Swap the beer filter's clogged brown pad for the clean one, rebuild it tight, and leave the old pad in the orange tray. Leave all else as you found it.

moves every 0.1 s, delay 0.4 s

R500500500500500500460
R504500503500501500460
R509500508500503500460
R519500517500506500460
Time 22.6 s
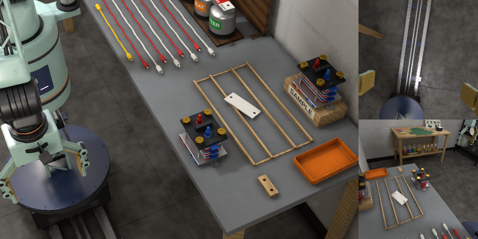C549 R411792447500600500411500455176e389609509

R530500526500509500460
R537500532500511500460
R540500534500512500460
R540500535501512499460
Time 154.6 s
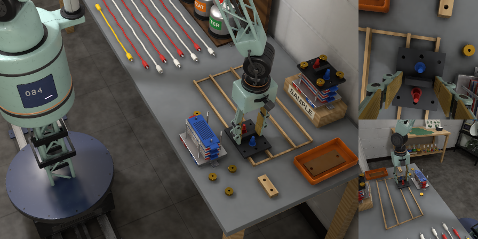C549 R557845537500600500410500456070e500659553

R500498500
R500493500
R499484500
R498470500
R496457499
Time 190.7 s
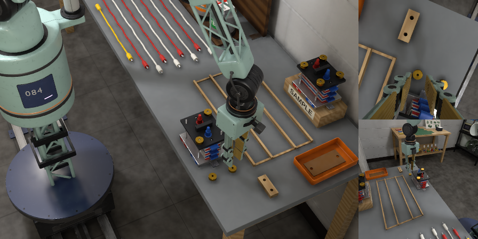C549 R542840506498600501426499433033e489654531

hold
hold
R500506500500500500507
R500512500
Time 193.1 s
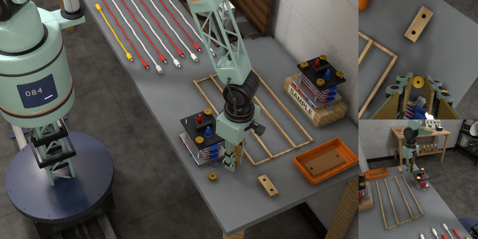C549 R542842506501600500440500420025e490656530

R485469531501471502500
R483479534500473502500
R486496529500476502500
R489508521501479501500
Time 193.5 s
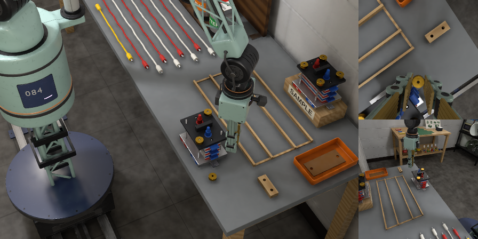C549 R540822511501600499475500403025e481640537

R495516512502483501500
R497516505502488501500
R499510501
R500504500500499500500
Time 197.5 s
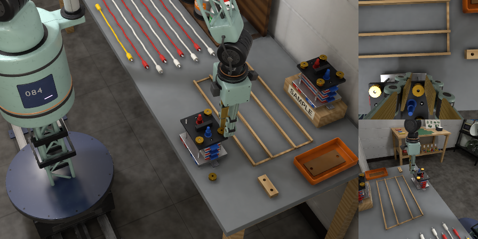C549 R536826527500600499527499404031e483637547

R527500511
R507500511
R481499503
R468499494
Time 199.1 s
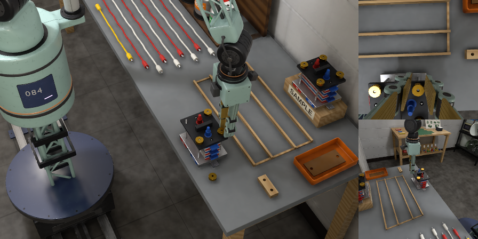C549 R535826527500600499528499404030e483637547

R528501511
R507501511
R481500503
R467499494
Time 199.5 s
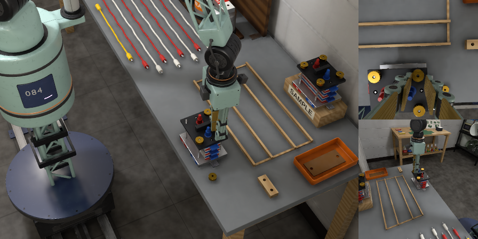C549 R531826524500600501528500404030e481636544

R471500489
R492500489
R519500496
R533500506
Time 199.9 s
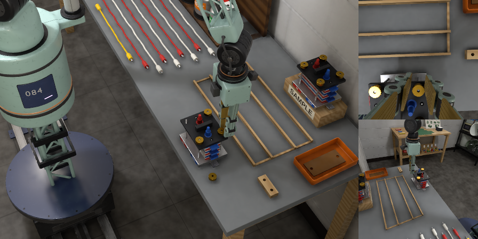C549 R536826527500600499528499404030e483637547

R528500511
R507500510
R481500503
R468500494
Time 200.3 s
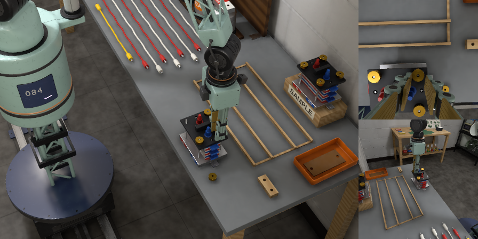C549 R531826524500600501528501404031e481636544

R472500489
R492500489
R519500497
R534500506
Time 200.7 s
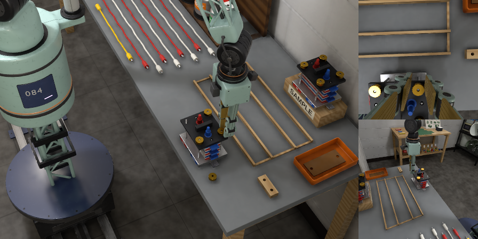C549 R535826527500600499528499404030e483637547

R527501511
R506501510
R481500503
R468499494
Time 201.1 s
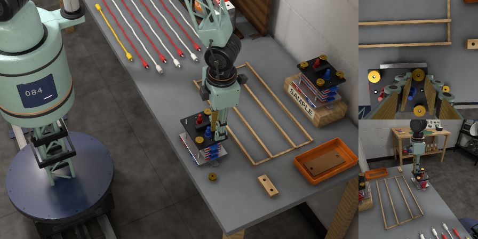C549 R531826524500600501528500404030e481636544

R472500489
R493500489
R519500497
R533500506
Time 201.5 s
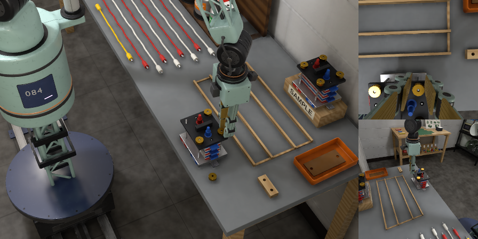C549 R535826527500600499528499404030e483637547

R528500511
R507500511
R481500503
R467500494
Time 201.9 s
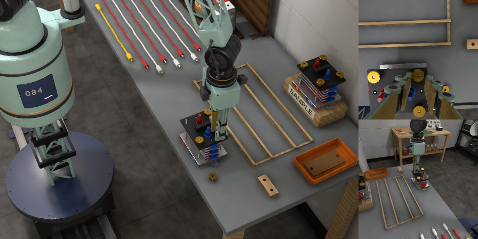C549 R531826524500600501528501404030e481636544

R471500489
R492500489
R519501496
R533500506
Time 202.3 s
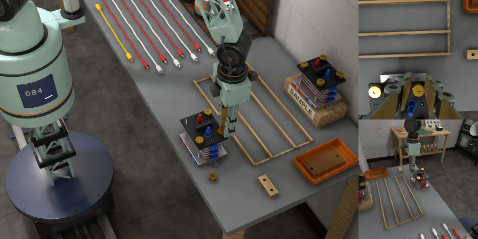C549 R536826527500600499528499404031e483637547

R529500511
R508501511
R481500504
R468500495
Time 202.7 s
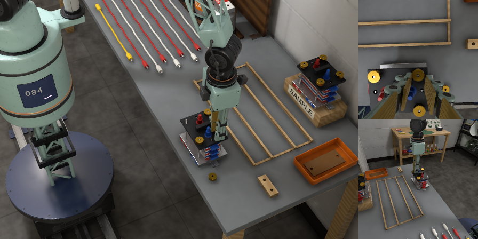C549 R530826524500600501528501404030e481637544

R478500494
R500500498
R510500500
hold
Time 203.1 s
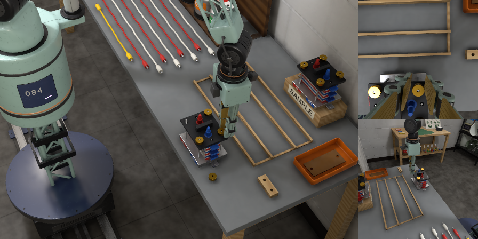C549 R536826527500600499528499404030e483637547

hold
R500501500
hold
hold
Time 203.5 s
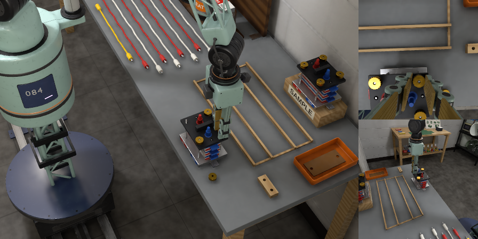C549 R532826526500600500528500404029e482637545

R500500500500500500486
hold
hold
hold
hold
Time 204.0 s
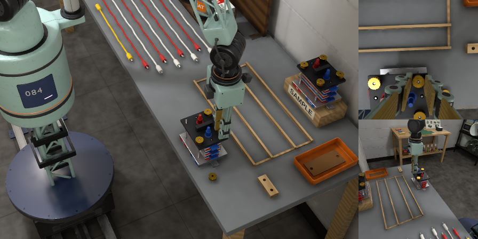C549 R532826526500600500527500404029e482637545

hold
R500500500500509500500
R500500500500525500500
R500500500500537500500
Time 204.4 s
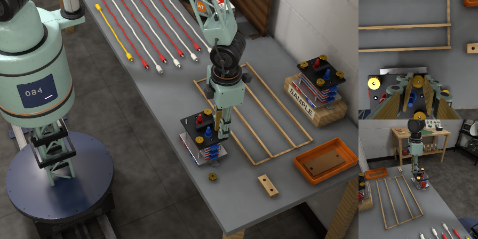C549 R532826525500600500527500404024e482637545

R500500500500541500500
R500500500500542500500
R500500500500541500500
R500500500500541500500
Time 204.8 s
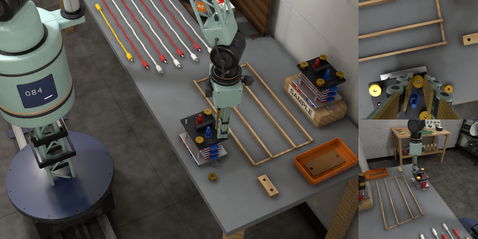C549 R532826526500600500504500400024e482637545

R500500500500541500500
R500500500500542500500
R500500500500542500500
R500500500500542500500
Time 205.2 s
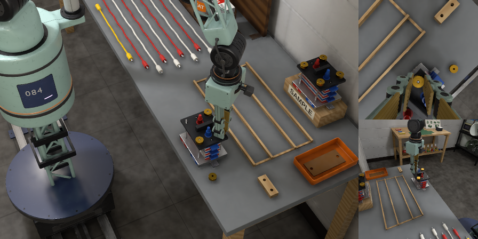C549 R532826526500600500447500415024e482637545

R500500500500530500500
R500500500500514499500
hold
R500500500500501500500
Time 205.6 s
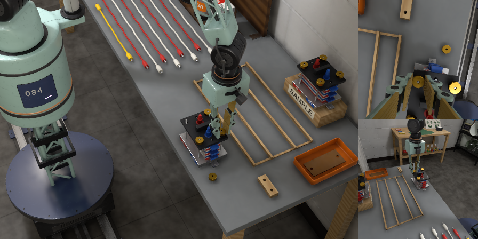C549 R533826526500600500408500460026e482637545

hold
hold
R500500500500515500500
R500500500500528500500
